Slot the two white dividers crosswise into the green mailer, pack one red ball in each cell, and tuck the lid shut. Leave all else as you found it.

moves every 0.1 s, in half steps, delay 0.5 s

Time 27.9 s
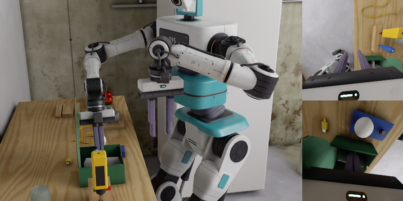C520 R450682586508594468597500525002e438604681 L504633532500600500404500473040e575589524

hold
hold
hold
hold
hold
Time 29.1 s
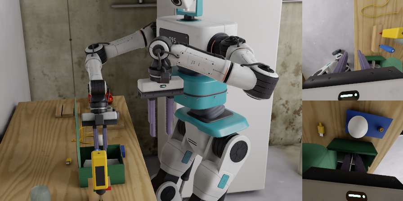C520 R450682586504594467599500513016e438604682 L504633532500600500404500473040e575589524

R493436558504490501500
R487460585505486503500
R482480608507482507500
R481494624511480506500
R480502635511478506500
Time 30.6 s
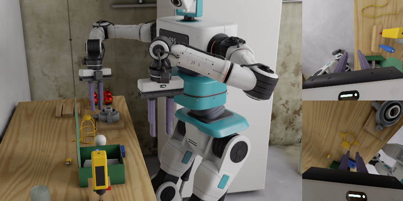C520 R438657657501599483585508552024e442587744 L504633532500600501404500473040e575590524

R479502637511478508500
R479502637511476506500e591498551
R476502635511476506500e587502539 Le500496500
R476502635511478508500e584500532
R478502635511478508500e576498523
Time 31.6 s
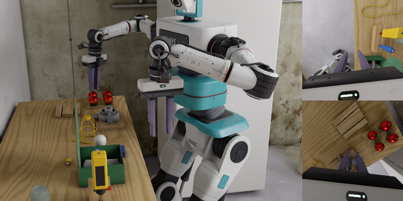C520 R425658733490599499554506584024e490585780 L504633532500600500404500473040e575589524

R495522519
R499506506
hold
R500500498
hold
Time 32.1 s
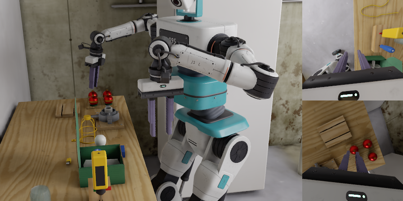C520 R421666757484599505537501593024e499584782 L504633532500600500404500473040e575589524

hold
R500500498
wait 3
R500514498
R500530498
R500540500
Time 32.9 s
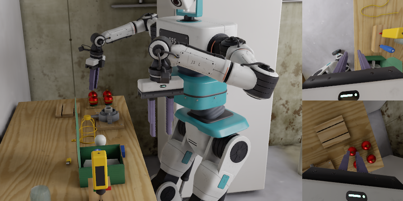C520 R420667758484599506536500593024e499584782 L504633532500600500404500473040e575589524

R500542500
R500530500
R500514500500500500485
hold
R502498500
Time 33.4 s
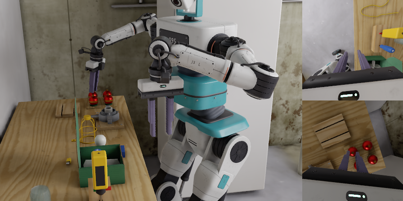C520 R420673757484599506536500593024e497584781 L504633532500600500404500473040e575589524

hold
hold
hold
hold
hold
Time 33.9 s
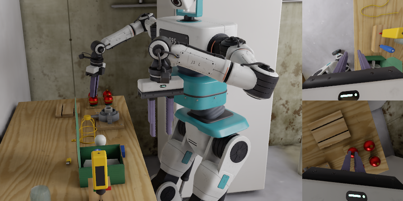C520 R420677757484599506536500593010e496584781 L504633532500600500404500473040e575589524

hold
hold
R500500502
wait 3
R500484500
R500464500e512506502
R500434500e521504503 Le502500500
R500408498e521500503 Le502500500
R502402488500498500500e512500502
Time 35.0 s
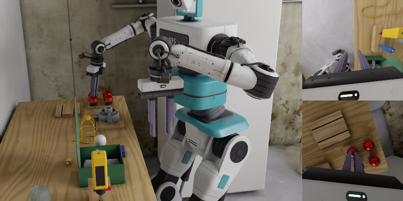C520 R420677757484599506536500593010e496584781 L504633532500600500404500473040e575589524

R502408471500496500500
R504422449500492500500
R508438424500488500500
R511454399500484500500e460506492
R512468383498482500500e444508490
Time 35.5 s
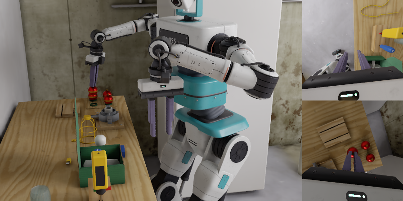C520 R421657756484598506536500593010e501584782 L504633532500600500404500473040e575589524

R513474375498482502500e431504484
R513474373498480502500e417500476
R515474372496480501500
R514474370496480501500
R514474370498480500500
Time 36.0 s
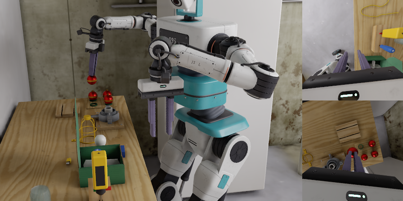C520 R423641734482598504524501597010e492585780 L504633532500600500404500473040e575589524

R515474372498480502500
R515476372496480503500
R515478372496480501500
R514484370498482502500e415482394
R514492370498482502500
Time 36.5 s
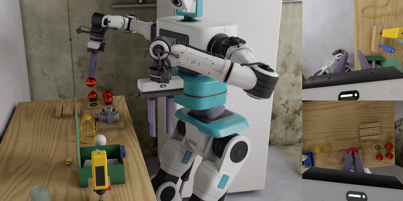C520 R428634698480598499505502600010e465584768 L504633532500600500404500473040e575589524

R514500370497480505500
R515510372497480505500
R515520372499480504500
R515526372499480504500
R514526370497480505500
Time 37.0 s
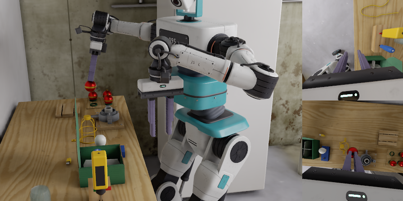C520 R432629662478597494488503599010e440580739 L504633532500600500404500473040e575589524

R513528373497480505500
R512528371497480505500
R512528371497480505500
R514528370497480507500
R515528372497480507500
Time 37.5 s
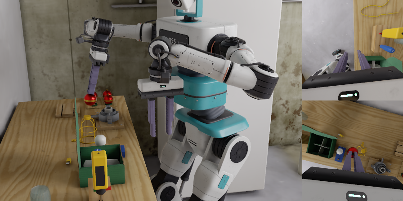C520 R437634627476597490469503595010e432581705 L504633532500600500404500473040e575589524

R513530377497480505500
R510536383497480505500
R507550402497480507500
R505562426499480506500
R501552455499486504500
